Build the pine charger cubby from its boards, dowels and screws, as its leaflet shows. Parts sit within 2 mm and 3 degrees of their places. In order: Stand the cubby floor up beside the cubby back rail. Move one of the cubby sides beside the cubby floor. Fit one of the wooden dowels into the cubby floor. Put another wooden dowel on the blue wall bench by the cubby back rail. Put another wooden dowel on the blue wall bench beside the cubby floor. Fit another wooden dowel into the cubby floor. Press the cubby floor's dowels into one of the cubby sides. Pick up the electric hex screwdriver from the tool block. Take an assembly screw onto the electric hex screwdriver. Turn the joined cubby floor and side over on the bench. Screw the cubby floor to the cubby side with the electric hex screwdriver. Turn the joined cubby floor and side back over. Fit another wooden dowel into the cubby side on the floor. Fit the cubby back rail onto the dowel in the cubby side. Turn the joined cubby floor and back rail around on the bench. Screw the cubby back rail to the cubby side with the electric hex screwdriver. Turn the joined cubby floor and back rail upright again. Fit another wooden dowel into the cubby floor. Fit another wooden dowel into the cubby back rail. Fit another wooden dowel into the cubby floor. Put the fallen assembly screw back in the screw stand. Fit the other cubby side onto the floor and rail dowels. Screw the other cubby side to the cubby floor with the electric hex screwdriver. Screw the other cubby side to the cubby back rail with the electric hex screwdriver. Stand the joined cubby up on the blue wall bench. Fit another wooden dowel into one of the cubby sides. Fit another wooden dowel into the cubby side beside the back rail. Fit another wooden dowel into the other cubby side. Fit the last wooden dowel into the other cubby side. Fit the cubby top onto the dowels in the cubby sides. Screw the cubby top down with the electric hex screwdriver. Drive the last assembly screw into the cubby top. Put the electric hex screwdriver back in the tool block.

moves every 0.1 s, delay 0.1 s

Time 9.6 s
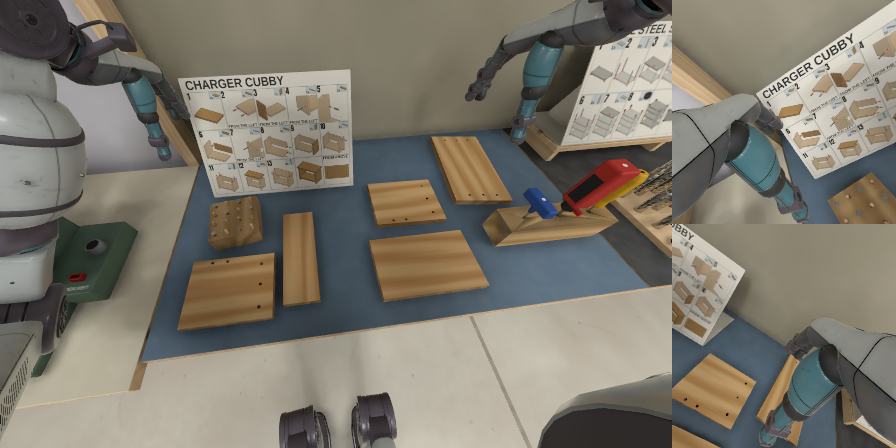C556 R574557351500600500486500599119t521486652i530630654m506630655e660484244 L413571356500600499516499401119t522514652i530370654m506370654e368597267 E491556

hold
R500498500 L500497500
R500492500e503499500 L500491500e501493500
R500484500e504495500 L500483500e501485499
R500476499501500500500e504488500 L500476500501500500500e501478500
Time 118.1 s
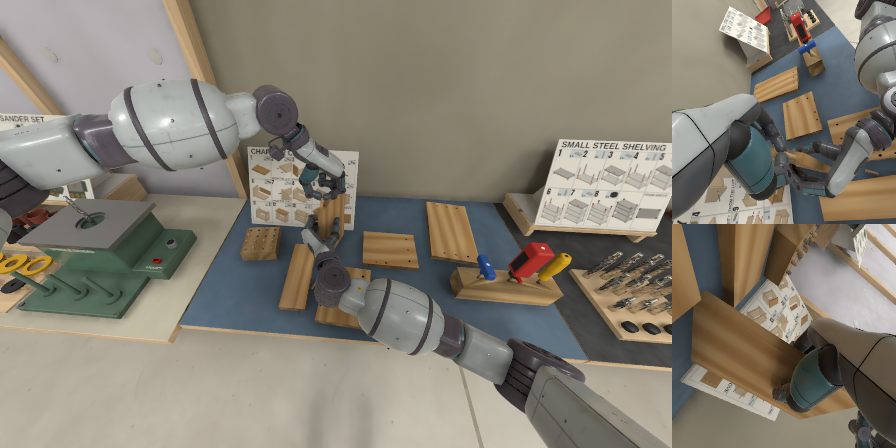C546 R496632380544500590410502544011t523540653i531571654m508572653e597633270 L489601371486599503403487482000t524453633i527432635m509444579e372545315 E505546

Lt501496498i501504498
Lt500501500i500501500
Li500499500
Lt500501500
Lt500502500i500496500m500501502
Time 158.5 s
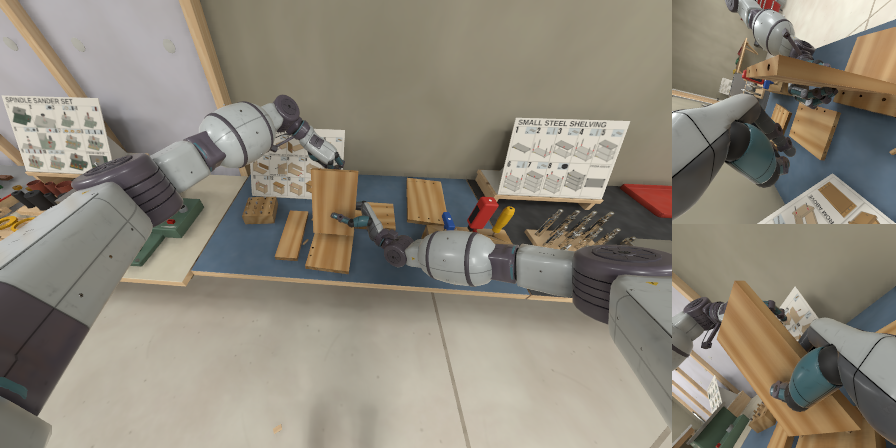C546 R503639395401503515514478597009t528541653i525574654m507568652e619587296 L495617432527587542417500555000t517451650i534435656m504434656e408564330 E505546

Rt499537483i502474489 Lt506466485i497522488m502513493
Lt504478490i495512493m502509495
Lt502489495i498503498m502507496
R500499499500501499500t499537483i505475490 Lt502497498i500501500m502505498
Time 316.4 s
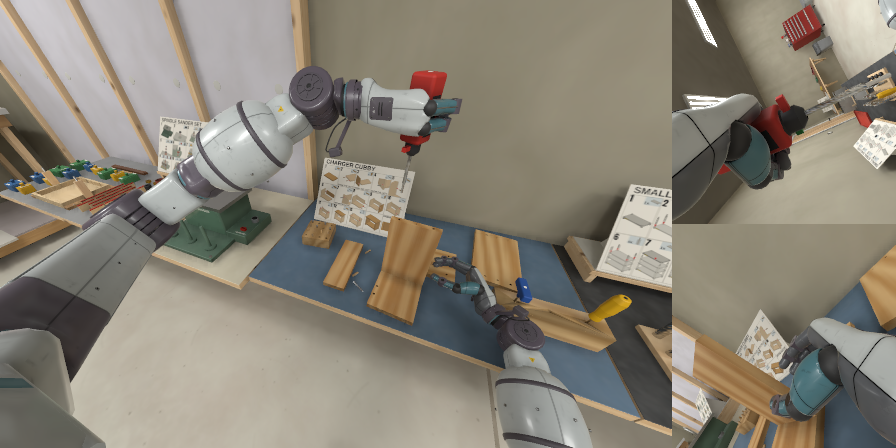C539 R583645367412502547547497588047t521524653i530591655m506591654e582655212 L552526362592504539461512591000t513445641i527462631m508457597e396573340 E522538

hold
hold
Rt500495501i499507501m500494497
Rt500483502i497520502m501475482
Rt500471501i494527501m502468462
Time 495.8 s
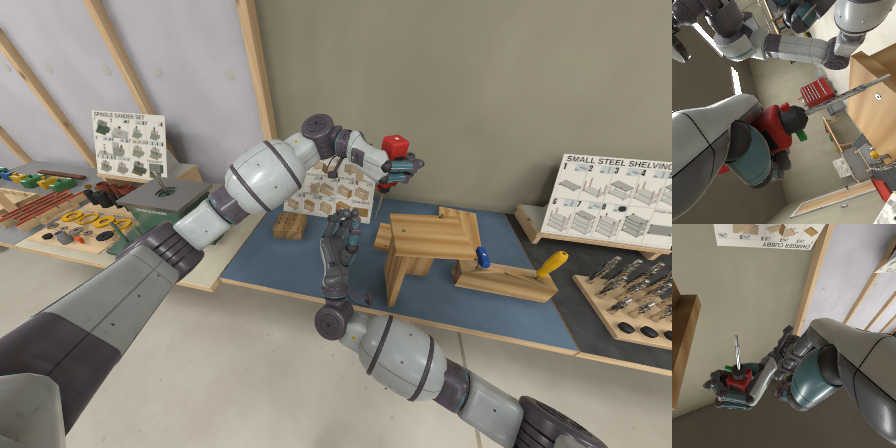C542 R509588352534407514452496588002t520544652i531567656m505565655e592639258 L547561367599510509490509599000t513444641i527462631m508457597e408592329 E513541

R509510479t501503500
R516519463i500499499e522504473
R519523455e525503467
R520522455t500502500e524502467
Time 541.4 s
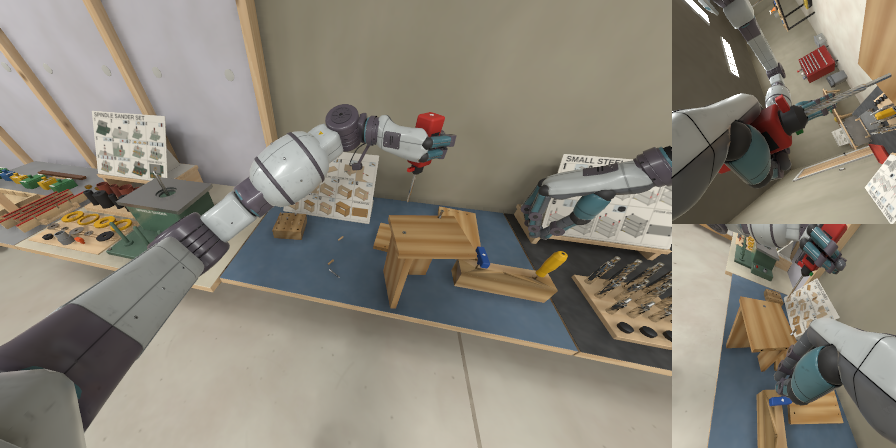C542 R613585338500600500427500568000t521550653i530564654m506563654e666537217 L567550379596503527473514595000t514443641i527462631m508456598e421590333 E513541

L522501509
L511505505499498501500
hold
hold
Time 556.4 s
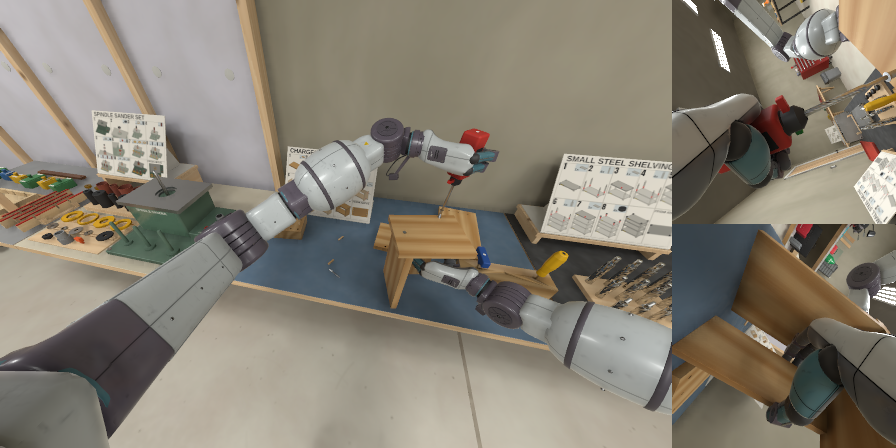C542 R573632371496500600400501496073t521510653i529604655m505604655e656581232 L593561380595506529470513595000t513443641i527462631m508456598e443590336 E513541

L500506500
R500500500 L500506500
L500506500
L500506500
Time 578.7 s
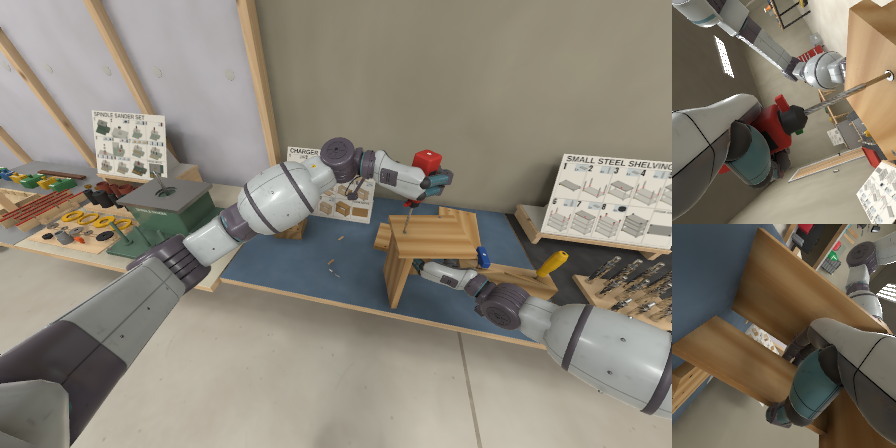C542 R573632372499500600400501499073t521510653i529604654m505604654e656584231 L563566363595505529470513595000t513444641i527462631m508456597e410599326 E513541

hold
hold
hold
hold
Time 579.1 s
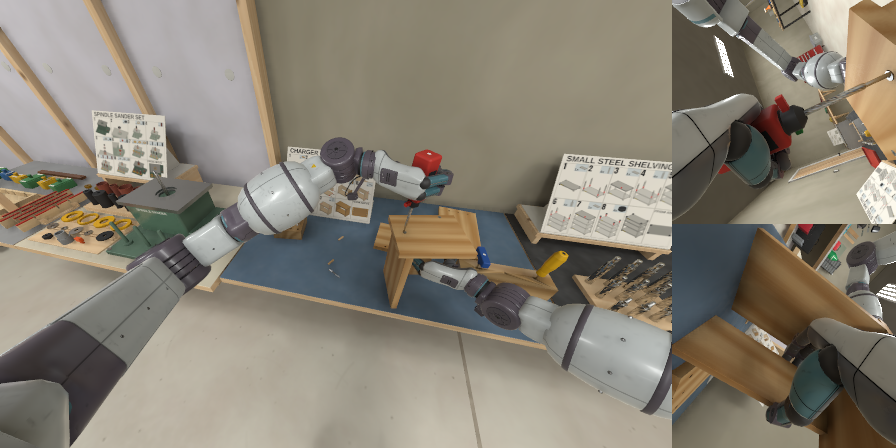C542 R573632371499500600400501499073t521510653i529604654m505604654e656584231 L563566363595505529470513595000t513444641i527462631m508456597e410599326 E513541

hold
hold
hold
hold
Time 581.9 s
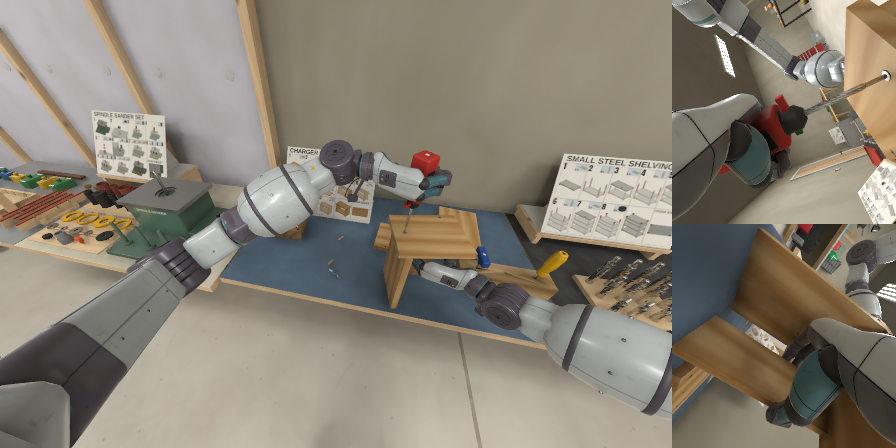C542 R573632371499500600400501499073t521510653i529604655m505604654e656584231 L562566364595503530470514594000t513444641i527462631m508456597e410601325 E513541

hold
L500502500
L500504500
L500507500
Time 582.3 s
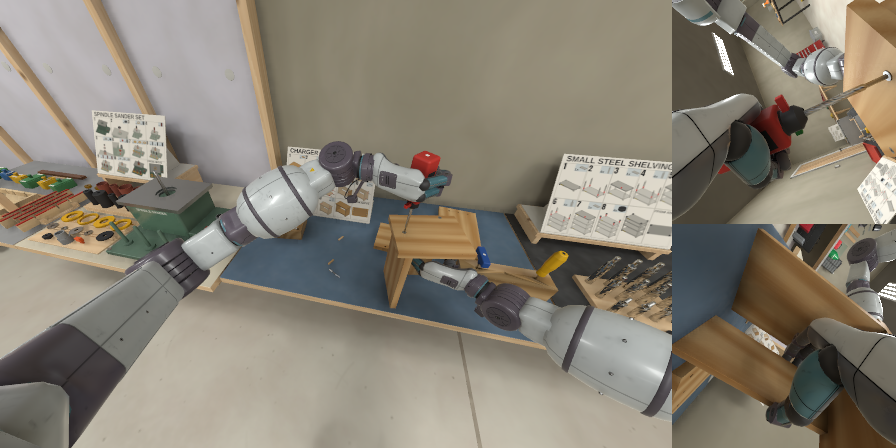C542 R573632371500500600400501500073t522510653i530604655m505604654e656584230 L562566364595503532468513594000t513444641i527462631m508456597e409601325 E513541

Rt503543492i500472496
L500507501
L500507501
hold
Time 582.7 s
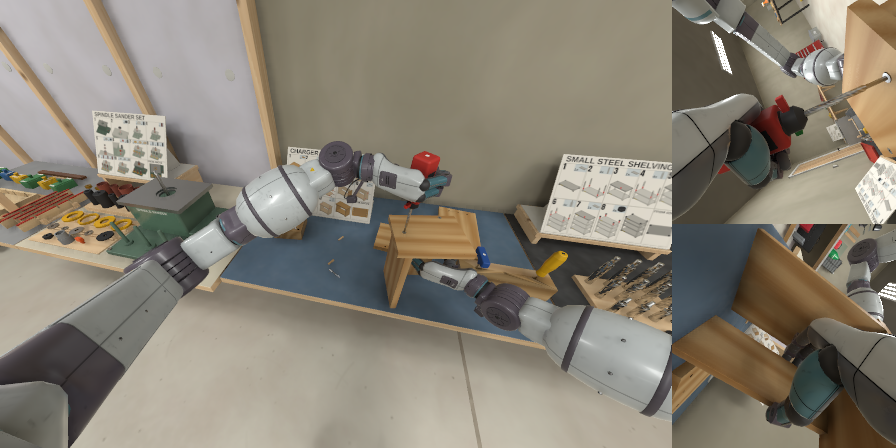C542 R573632371500500600400501500073t522510653i530604655m506604654e656585231 L562567364595504532467513594000t513444641i527462631m508456597e409600326 E513541

hold
hold
L500505500
L501503500
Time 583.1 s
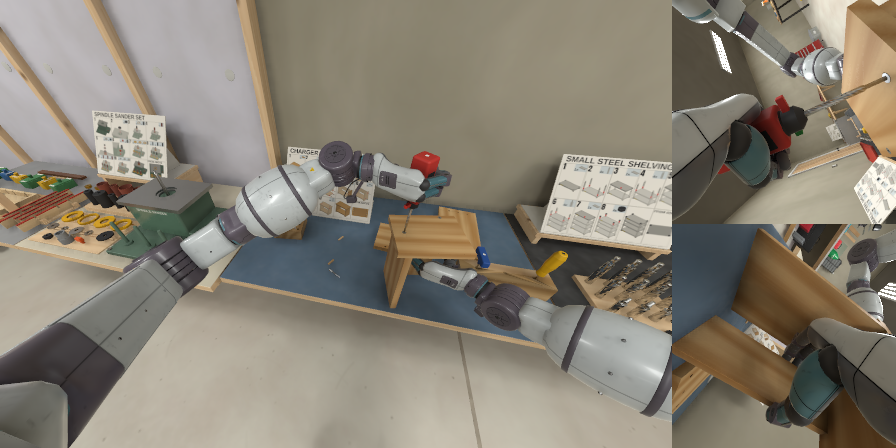C542 R573632371500500600400501500073t522510653i530604655m506604654e656585231 L562567364594504533467513594000t513444641i527462631m508456597e409600325 E513541

hold
L500502499
hold
hold
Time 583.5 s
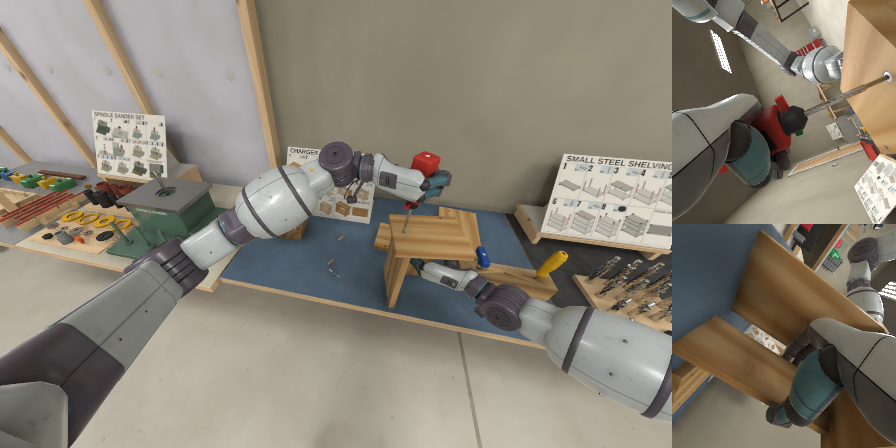C542 R573632371501500600400501501074t521510653i530604655m506604655e656585230 L562567364594504533467513593000t513444641i527462631m508456597e409601325 E513541

Rt502533496i500479498m500488498 L501499501
Rt500511500i500493500m500496500 L501495502
Rt500499500i500501500m500501500 L500490501
L500485500
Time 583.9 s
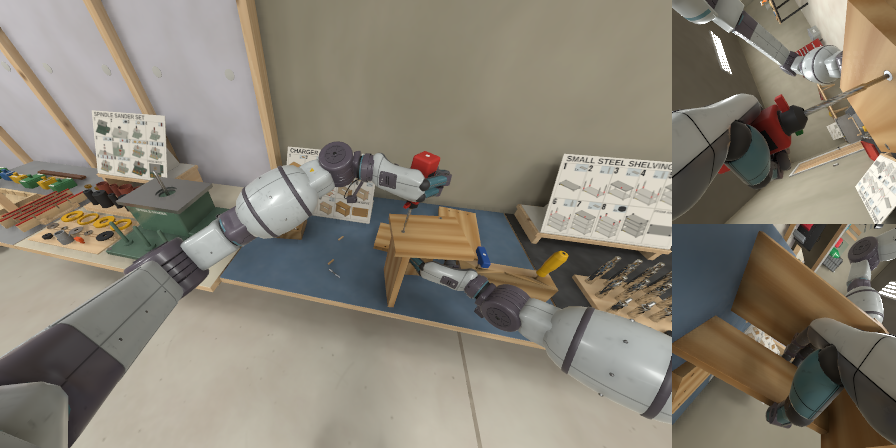C542 R573632371501500600400501501075t521509653i530604655m505604655e656585229 L562566364594503533467513594000t513444641i527462631m508456597e409601325 E513541

Ri500501500m500501500 L500479499
Rt500501500m500501500 L500478499
Rt500498500i500502500m500503500 L500486500
Rt500494500i500506500m500506500
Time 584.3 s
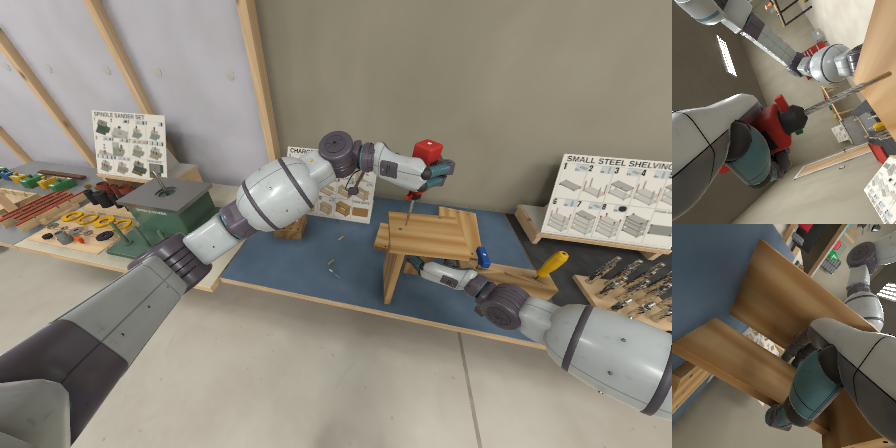C542 R573632371499500600400501499079t521507653i530607655m505606655e656584231 L562559364595501530470513595000t513444641i527462631m508456597e411598327 E513541

Rt500492500i500511500m500510500
R500500500t500492500i500510500m500509500
Rt500496500i500505500m500505500
Rt500499500i500500499
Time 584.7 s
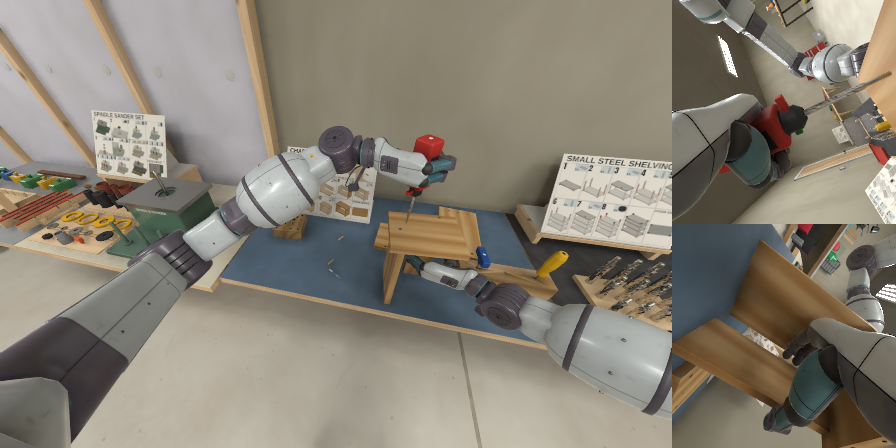C542 R573632371499500600400501499096t521499653i530617655m505616655e656583231 L562558364596502529471514595000t513444641i527462631m508456597e411597327 E513541

Rt500501500i500499500
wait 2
R500500490
R501501480
R500501470500501500500e506498477 L500499499
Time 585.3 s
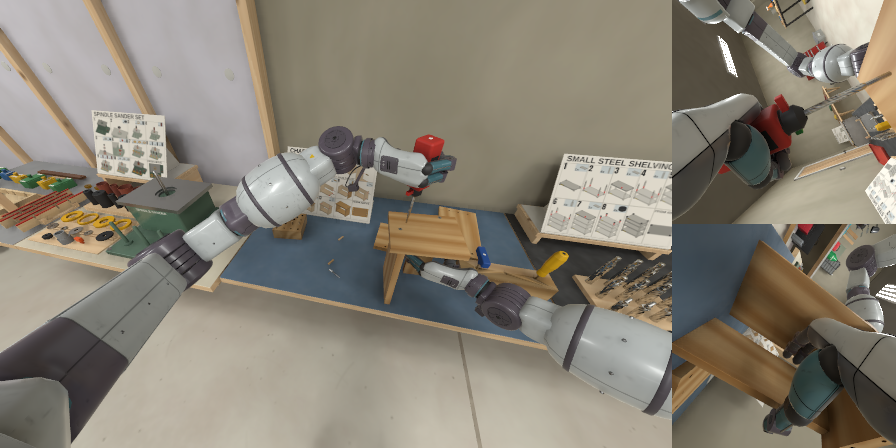C542 R573632370499500600400501499098t521499653i530617655m505617655e656583230 L562558364596502529471514595000t513444641i527462631m508456597e411597327 E513541

R498500466500502500500e506499473
R494500460500504501500e504506466
R489501455501506501500e501511462
R486501452501507501500e500511464 Le502504498
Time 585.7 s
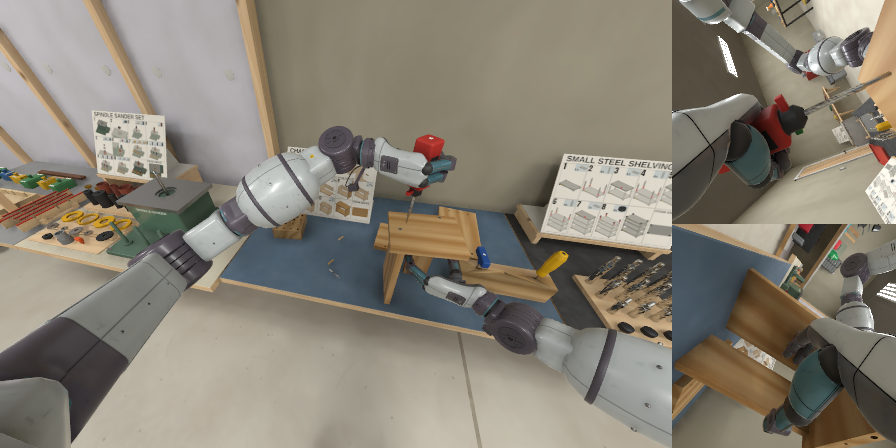C542 R572632357502501600400501502098t521499653i530617655m505617655e658584218 L562558364596502529471514595000t513444641i527462631m508456597e411597327 E513541

R486500452502508500500e500506469
R485502452501508500500e501503474
R487500456501508500500e501500479
R491500472
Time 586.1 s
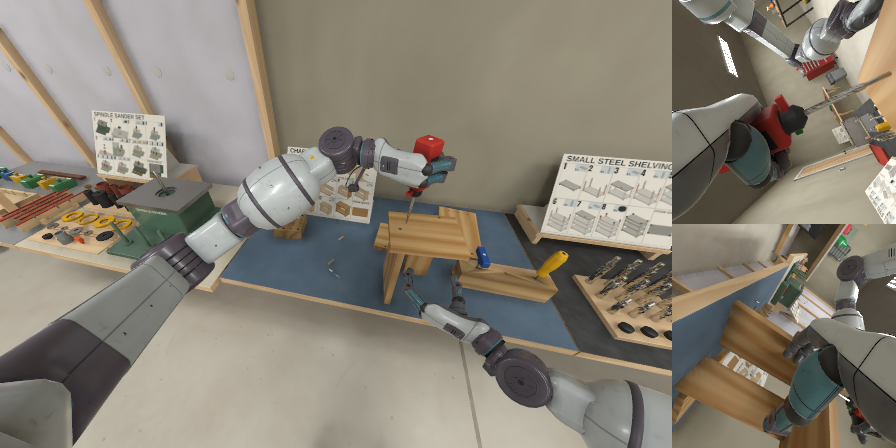C542 R567632337513500599401501513098t521499653i530617655m505617655e659586205 L562558364596502529471514595000t513444641i527462631m508456597e412599327 E513541

hold
R500500500501500500500
hold
hold
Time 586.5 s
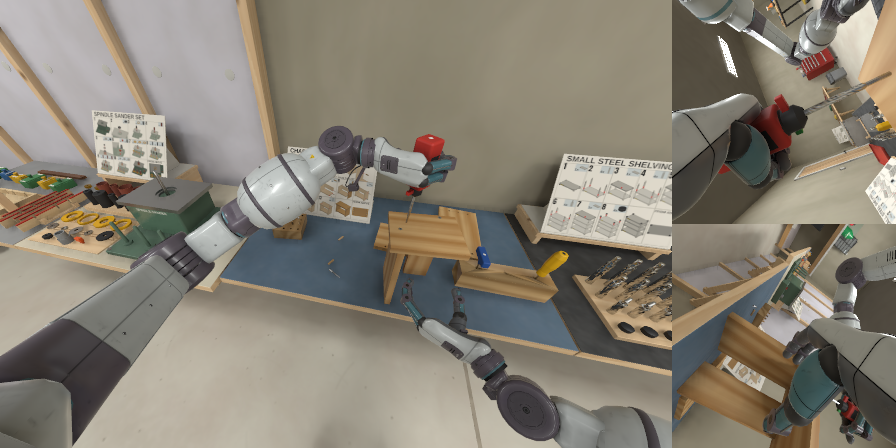C542 R565632330517499599401500517098t521499653i530617655m505617655e659586202 L562558364596502529471514595000t513444641i527462631m508456597e412599327 E513541

L489481501500497501500
L477464503500494501500
L464454504501492501500
L459458504500491501500
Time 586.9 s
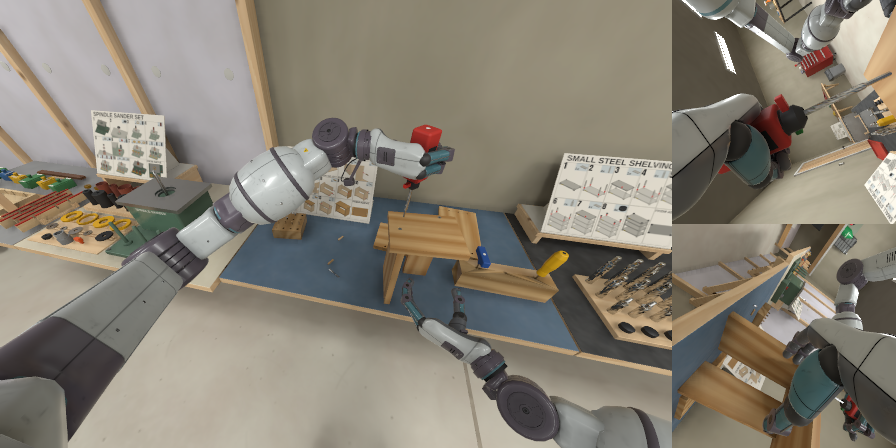C542 R564632330517499599401500517098t521499653i530617655m505617655e658586202 L558551365594502533467513593000t513444641i527462631m508456597e407594327 E513541

L457459506500490501500
L458459506500490501500
L458459506501490501500
L461461505501491501500
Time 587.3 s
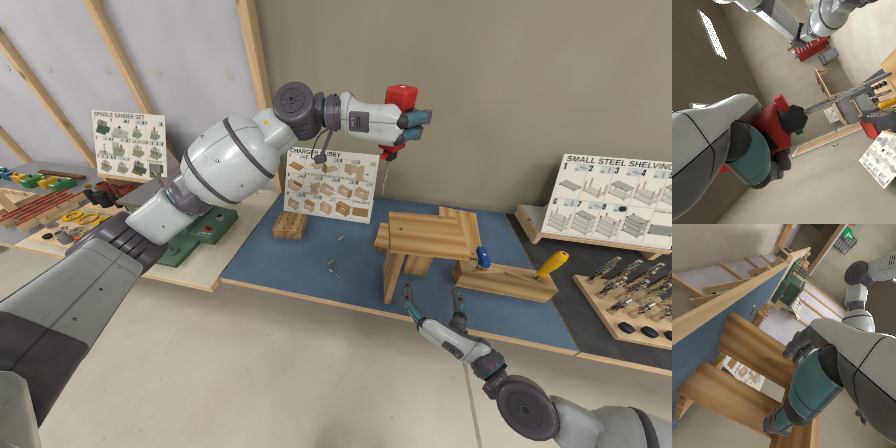C542 R565632330517499599401500517098t521499653i530617655m505617655e659586202 L541534368589503546454513588000t513444641i527462631m508456597e391582326 E513541

L475475503500495501500
L490491502
hold
hold
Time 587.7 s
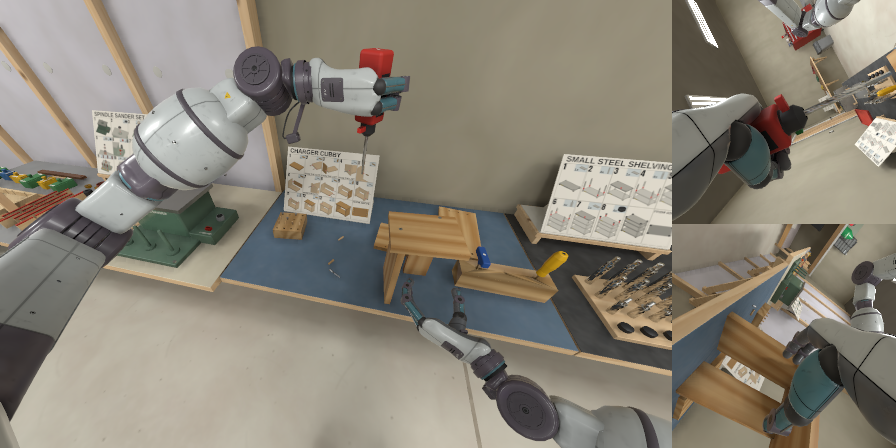C542 R565632330517499599401500517098t521499653i530617655m505617655e659586202 L530524370585503553447512584000t513444641i527462631m508456597e381574323 E513541

hold
hold
L499499498
hold
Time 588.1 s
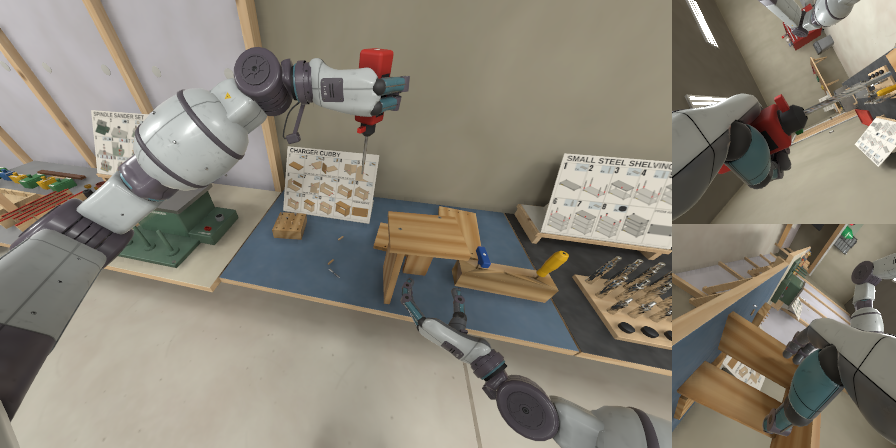C542 R565632330517499599401500517098t521499653i530617655m505617655e659586202 L530524370585503553447512584000t513444641i527462631m508456597e381574323 E513541

hold
L500499500
hold
hold
R492497490500492499500t500504500i500497500m500497500
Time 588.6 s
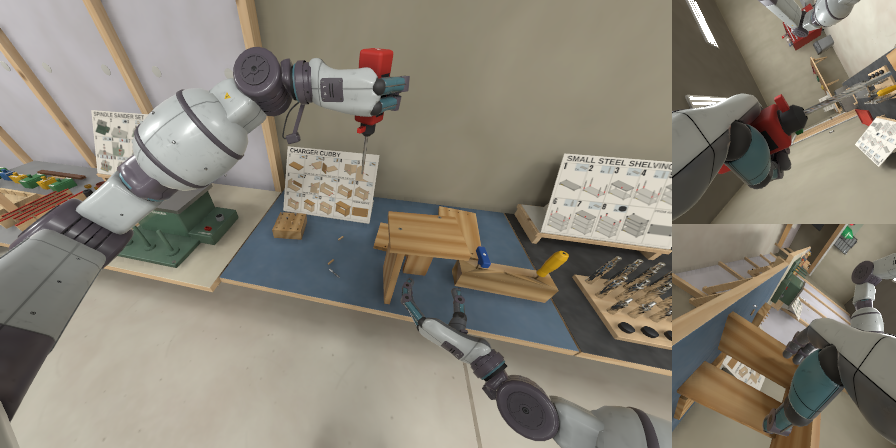C542 R565632330517499599401500517098t521499653i530617655m505617655e659586202 L530524370585503553447512584000t513444641i527462631m508456597e381574323 E513541

R484494480500485499500t500507500i500494500m500494500
R480493475500481498500t500510500i500491500m500491500
R479493476500481498500t500511500i500490500m500489500
R480493477500480497500t500511500i500489500m500489500
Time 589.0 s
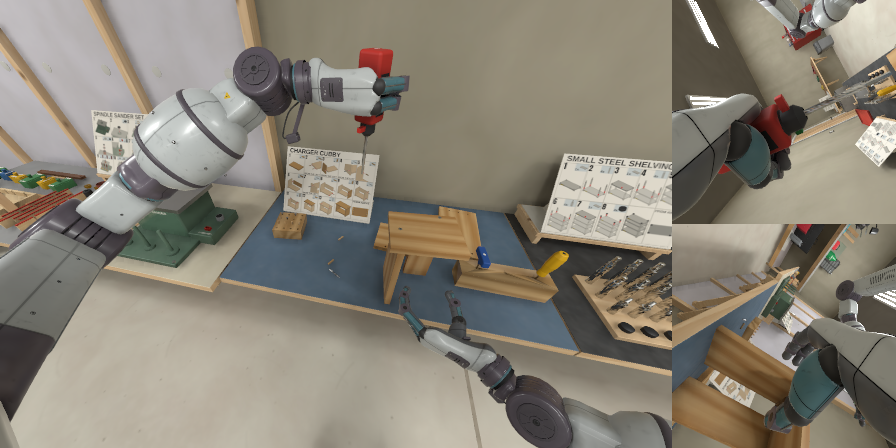C542 R558630324500499600400502500086t521505653i530611655m505612655e660581200 L530524370585502553447512584000t513444641i527462631m508456597e381574323 E513541

R480493477500480497500t500511500i500489500m500489500 L500500500
R479493477500480498500t500510500i500489500m500489500
R479493477500480498500t500509500i500495500m500494500
R479492477500480498500t500502500i500495500m500494500
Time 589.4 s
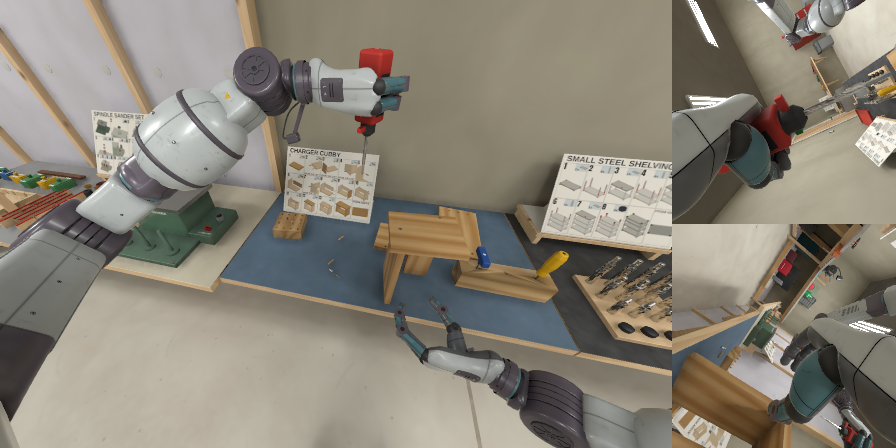C542 R549627314474499596404505474059t521518653i530597655m505598655e663572201 L530524370585502553447512584000t513444641i527462631m508456597e381574323 E513541

R477492479500481498500t500502500i500496500
R473494484500485498500t500503500
R472496492500491499500t500506499i500496499m500497499
R480499503499501500500t500501500i500499500m500499500e497508516
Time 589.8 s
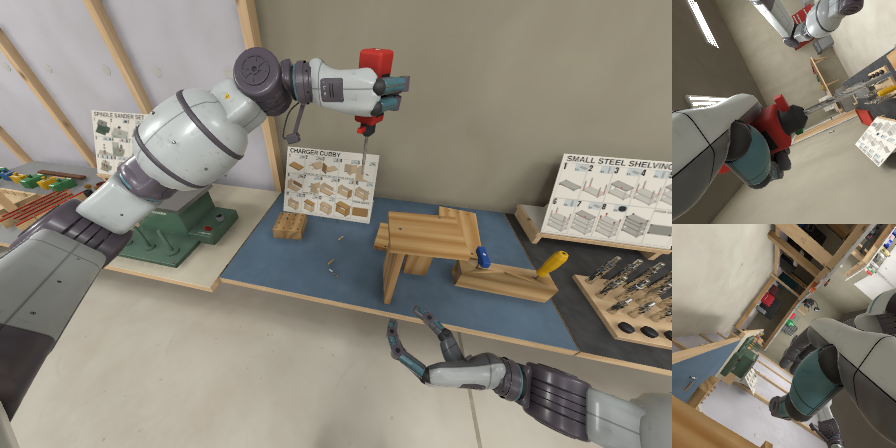C542 R538625305451500587413507451049t521522653i530592655m505592655e664567207 L530524370585502553447512584000t513444641i527462631m508456597e381574323 E513541

R491502513499509501500t500501500i500499500m500499500
R498504516500512501500t500499500i500501500m500501500
R501505514500512502500
R502503513500512502500
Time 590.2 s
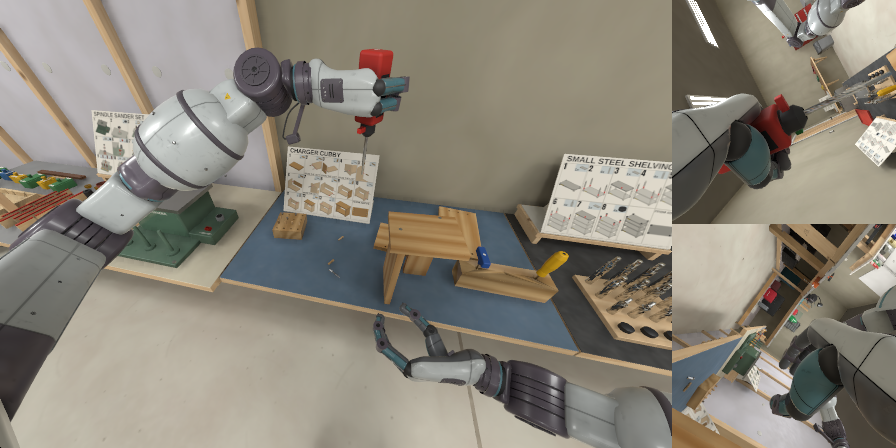C542 R534625310458500591409506458045t521525653i530590655m506591655e662574210 L530524370585503553447512584000t513444641i527462631m508456597e381574323 E513541

R502503513500512501500
R502503512500511501500e489532483
R502503510500510501500e488531482
R502502510500509501500e485534480
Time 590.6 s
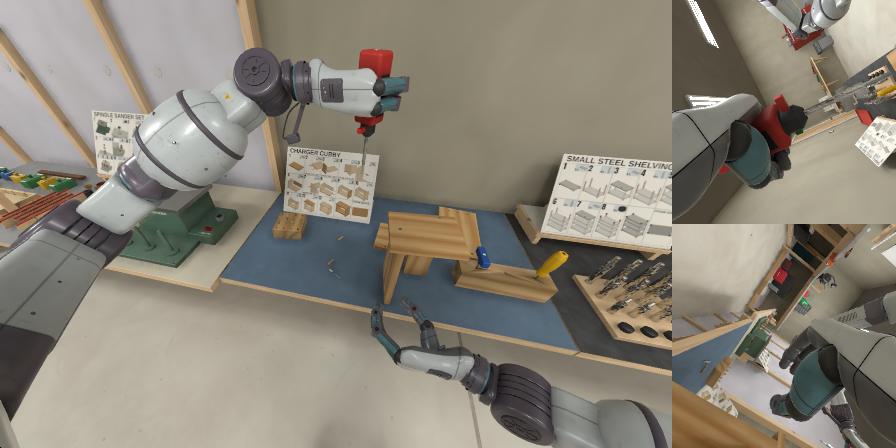C542 R535627315472500596404505473046t521525653i530591654m505592655e659586204 L530524370585503553447512584000t513444641i527462631m508456597e381574323 E513541

R502502510500509501500e480541475
R501502510500508501500e474547471
R497501510501507501500
R498500509501506501500
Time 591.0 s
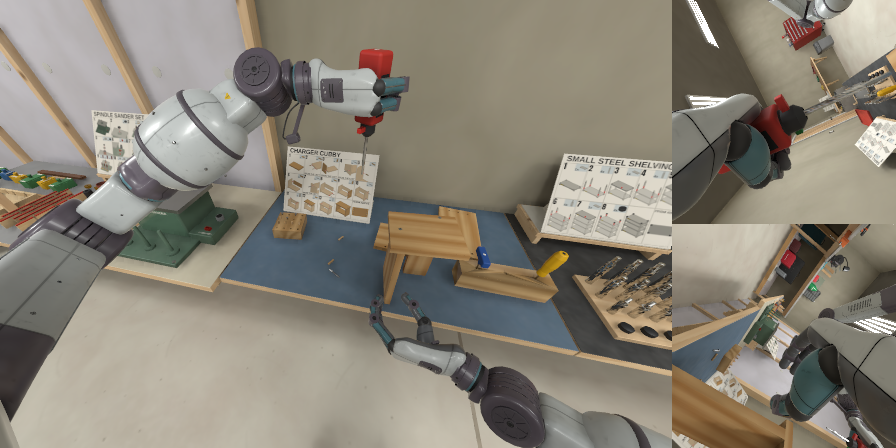C542 R535628320483500599401504484046t521525653i530591654m505592655e651601196 L530524370585503553447512584000t513444641i527462631m508456597e381574323 E513541

R505503506500507501500e449559453
R508503505500507501500e447552456
R506503505500507501500e448546465
R504501506501507501500e451539474
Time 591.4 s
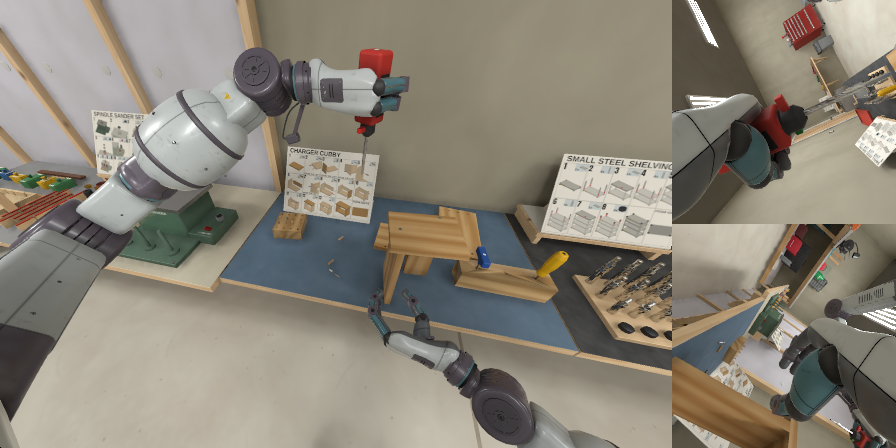C542 R536628323491499600400503491046t521525653i530591654m505592655e634623181 L530524370585503553447512584000t513444641i527462631m508456597e381574323 E513541

R504504508500508501500e446539476
R504505513499511501500e431544478
R504504517499513501500e420547483
R504504520499513502500e426540493
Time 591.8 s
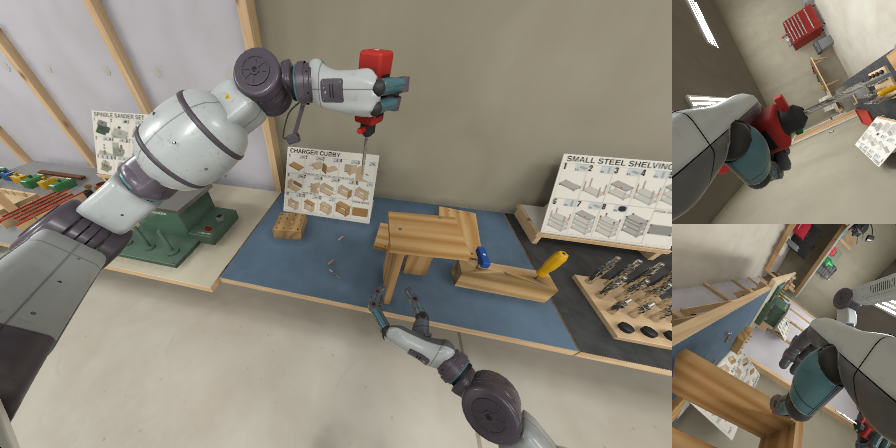C542 R538630327502499600400502502046t521525653i530591654m505592655e613639172 L530524370585503553447512584000t513444641i527462631m508456597e381574323 E513541

R504503525500510501500e444530507
R504501524500507501500e463520514
R502501514
hold
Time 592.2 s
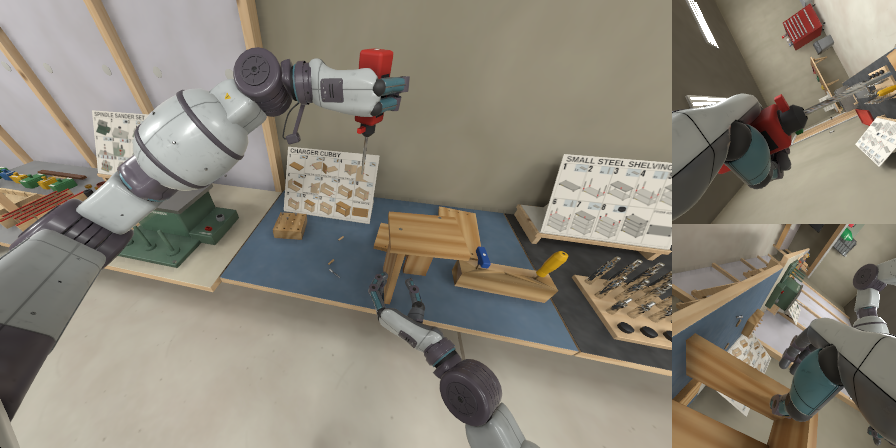C542 R540631336516499599401500516046t521525653i530591654m505592655e591651174 L530524370585502553447512584000t513444641i527462631m508456597e381574323 E513541

hold
hold
hold
R500499511499500499500
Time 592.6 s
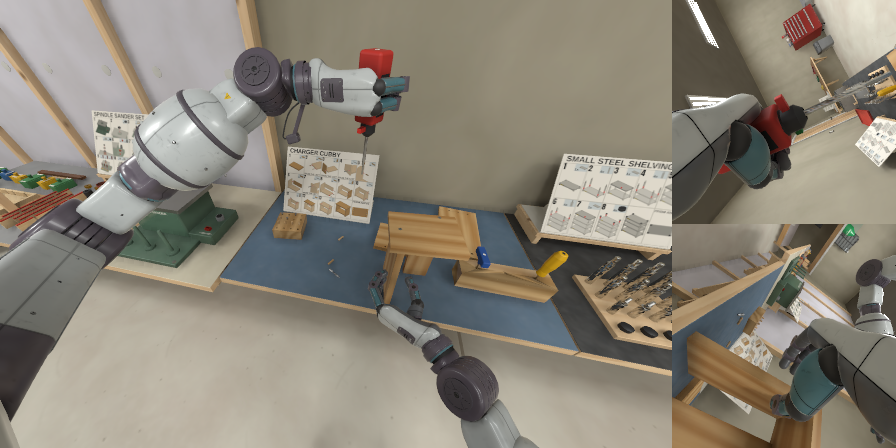C542 R540631337517500599401500517046t521525653i530591654m505592655e589652175 L530524370585502553447512584000t513444641i527462631m508456597e381574323 E513541

R500499522
R501499529499500499500
R503500530e497506530
R504499530e499504531
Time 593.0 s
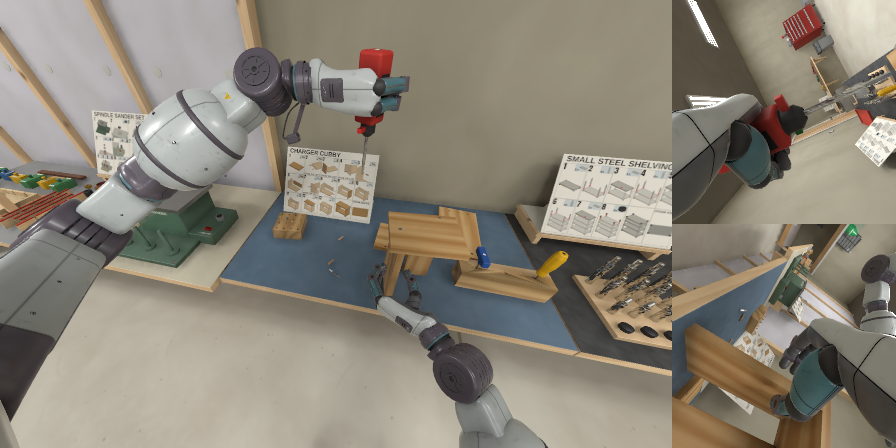C542 R541631344517500599401501517046t521525653i530591654m505592655e587654182 L530524370585503553447512584000t513444641i527462631m508456597e381574323 E513541

R505499530e502502531
R505499530e503501531
R505500529e503501529
R503500519e502500519
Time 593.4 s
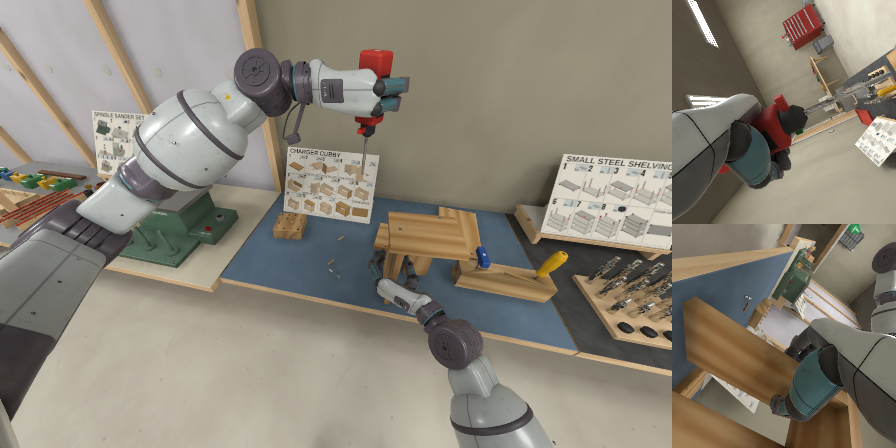C542 R543631357517500599401501517046t521525653i530591654m505592655e588655195 L530524370585503553447512584000t513444641i527462631m508456597e381574323 E513541

Re501500507
hold
hold
hold
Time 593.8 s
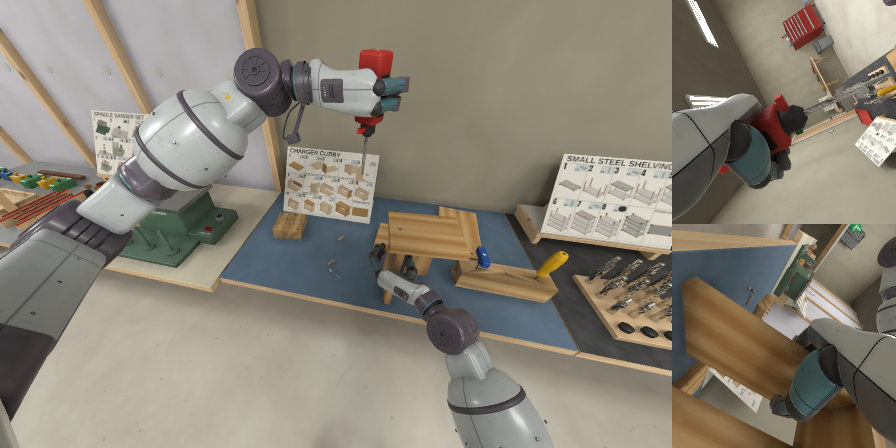C542 R544631361517501599401501517046t521525653i530591654m505592655e589655200 L530524370585503553447512584000t513444641i527462631m508456597e381574323 E513541

hold
Rt500503500i500498500m500496500
Rt500504500i500496500m500495500
Rt500504500m500495500
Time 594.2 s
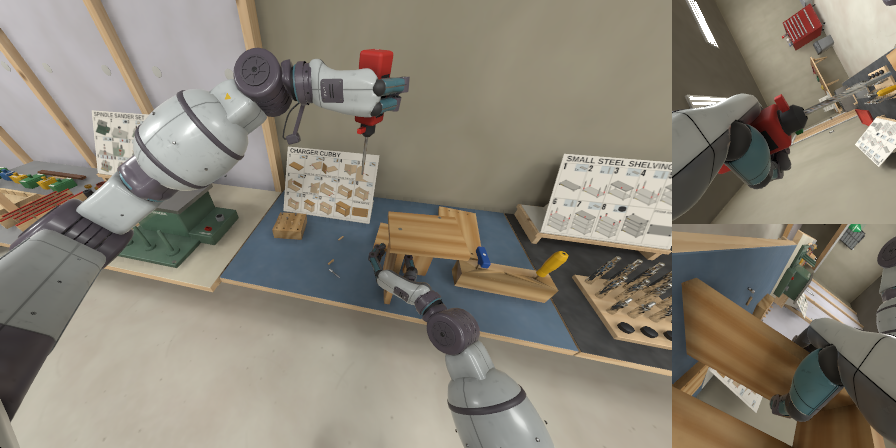C542 R544631361517501599401501517045t521525653i530591654m506591655e588655200 L530524370585503553447512584000t513444641i527462631m508456597e381574323 E513541

Rt500504500i500496500m500495500
Ri500496500m500495500
Rt500503500i500496500m500495500
Rt500503500i500496500m500495500
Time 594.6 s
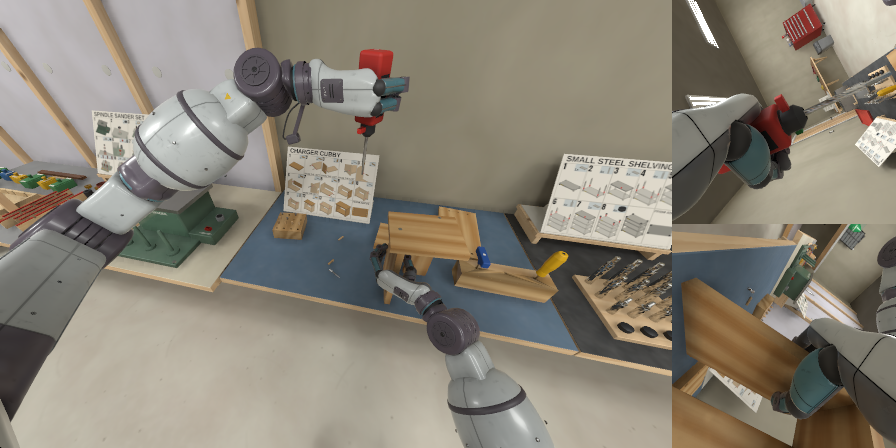C542 R544631361517501599401501517035t522530653i530586654m506584655e588655200 L530524370585503553447512584000t513444641i527462631m508456597e381574323 E513541

Rt500503500i500496500m500495500
Rt500503500i500496500m500495500
Rt500504500i500496500m500495500
Ri500496500m500495500
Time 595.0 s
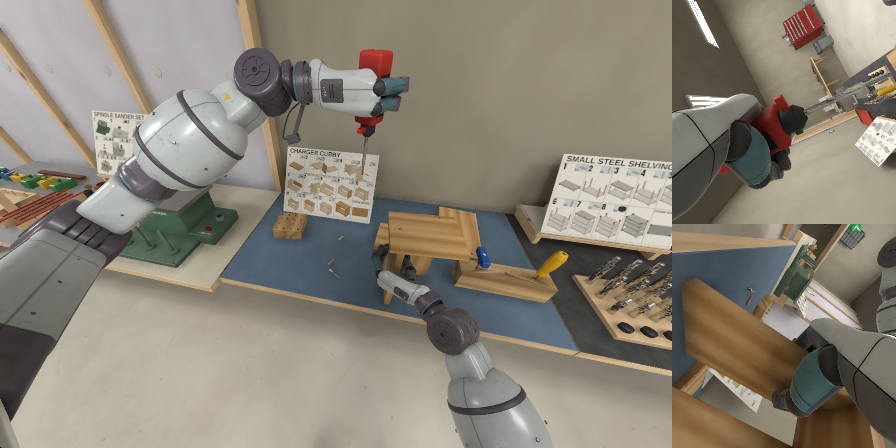C542 R544631361517501599401501517026t522533653i530581654m506578655e588655200 L530524370585503553447512584000t513444641i527462631m508456597e381574323 E513541

Rt500504500i500496500m500495500
Rt499504500i500496500m500495500
Rt499504500i500496500m500499500
Rt500499500i500496500
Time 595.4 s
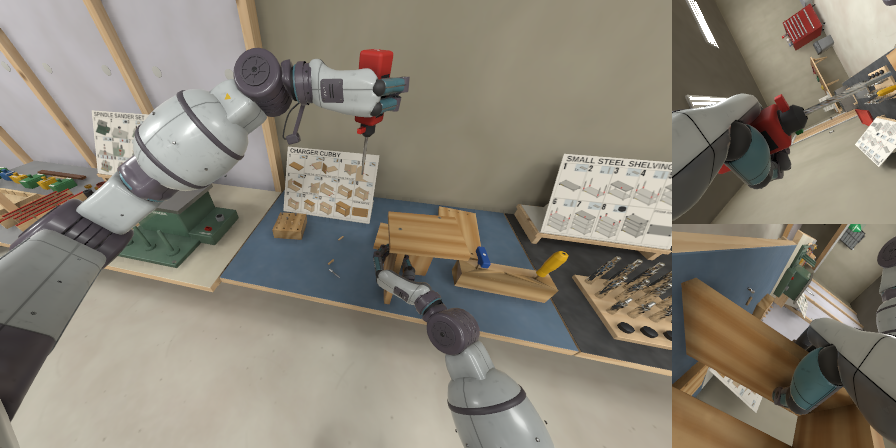C542 R544631361517501599401501517017t522537653i530576654m506573655e588655200 L530524370585503553447512584000t513444641i527462631m508456597e381574323 E513541

Ri500496500
Rt500502500i501500500m500498499
Rt501517496i500492497m501493497
Rt503531489i499483492m501489495
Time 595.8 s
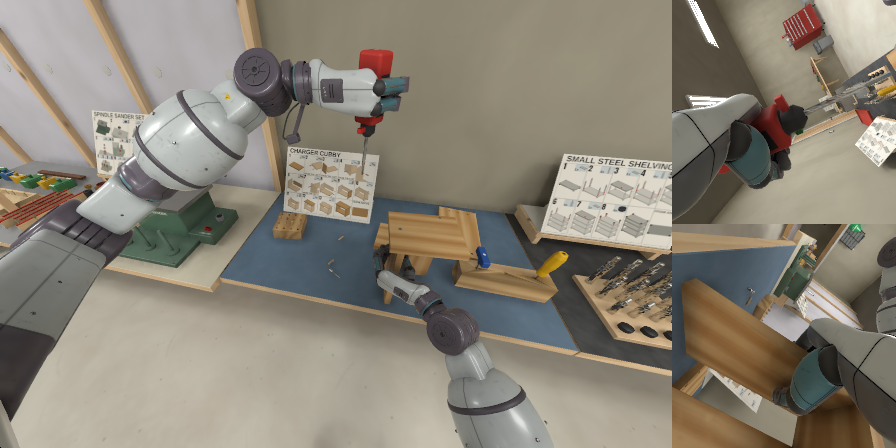C542 R544631361517501599401501517017t522536653i530573655m505573655e588655200 L530524370585502553447512584000t513444641i527462631m508456597e381574323 E513541

Rt505540483i499475489m501485493
hold
hold
hold
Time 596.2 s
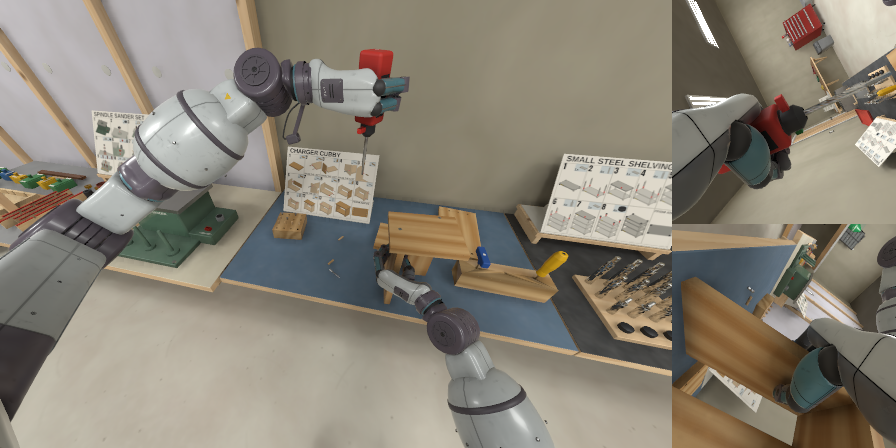C542 R544631361517500599401501517011t523540653i533571654m506572654e589655200 L530524370585503553447512584000t513444641i527462631m508456597e381574323 E513541

hold
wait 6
R489503501499500492500
R478504503497500484500e469511510
R471506504496500480500e461512514
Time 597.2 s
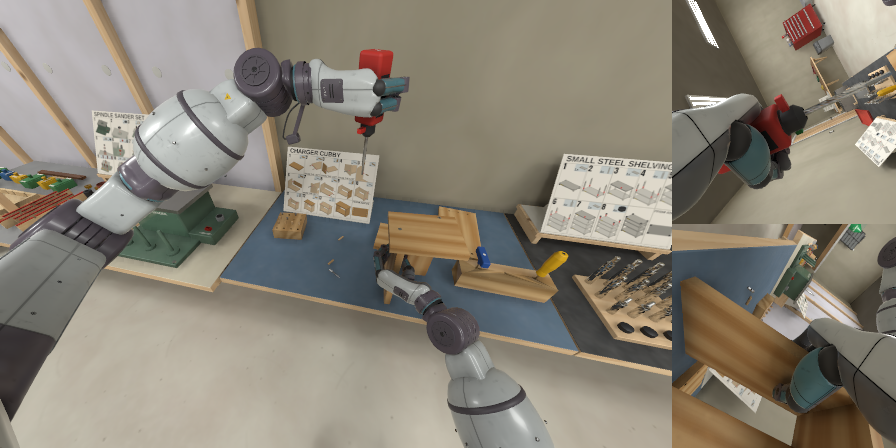C542 R542631362517500599402504517011t523539653i534571654m506571654e587656200 L530524370585503553447512584000t513444641i527462631m508456597e381574323 E513541

R471508505496500480500e464510514
R473510505496500480500e470507515
R475511504496501480500e481504517
R476512504496501480500e493500519
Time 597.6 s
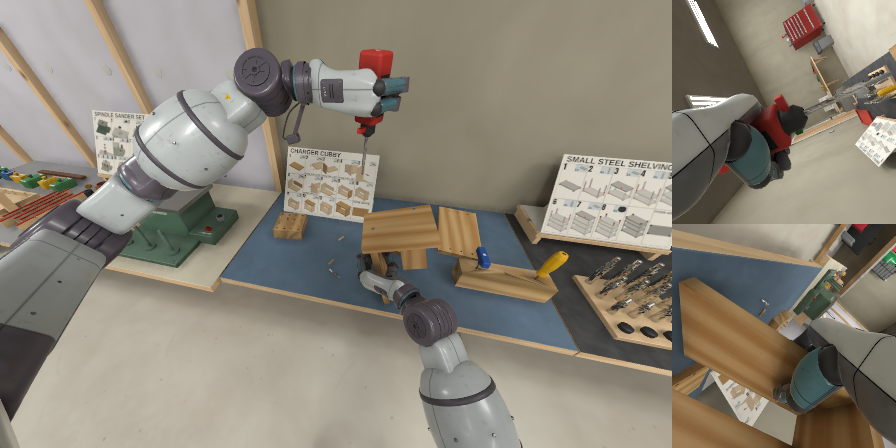C542 R531632364516499599406531516011t522540653i535571654m506572655e574660206 L530524370585502553447512584000t513444641i527462631m508456597e381574323 E513541

R477514504496500480500e501498522
R477516504496500480500e503497523
R478517504496501480500t505539483i494476488e497498521
R479516504496501481500e498497522
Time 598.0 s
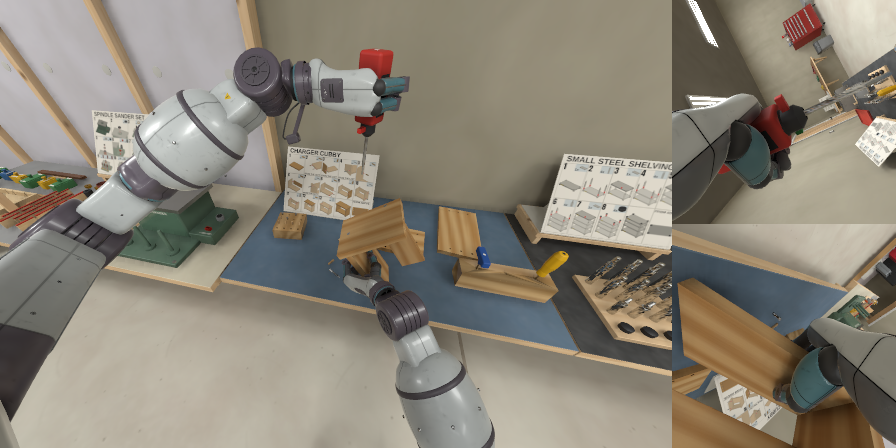C542 R521637365516500599419557514011t522540653i535571654m506572655e572659214 L530524370585503553447512584000t513444641i527462631m508456597e381574323 E513541

R480515504496500481500e503495524
R485510505498497481500i488476488m501485493e508494526
R490504506499495481500
R498498507500492483500
